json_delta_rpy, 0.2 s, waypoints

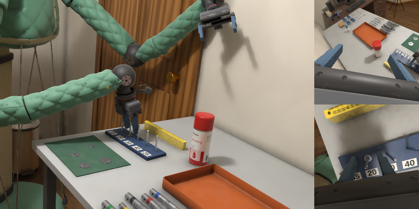R 640 -244 43, 18 20 -96, 74 -67 0, 49. L 899 -124 419, 23 -83 -51, -92 -1 -39, 110. Camera 963 -1548 570, -17 94 -30, 97 21 11

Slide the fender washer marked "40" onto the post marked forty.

{"right": {"position": {"x": 0.5, "y": -1.7, "z": 38.4}}, "left": {"position": {"x": -0.2, "y": 0.2, "z": 0.1}, "rotation": {"roll": -0.1, "pitch": -0.1, "yaw": 0.0}}}
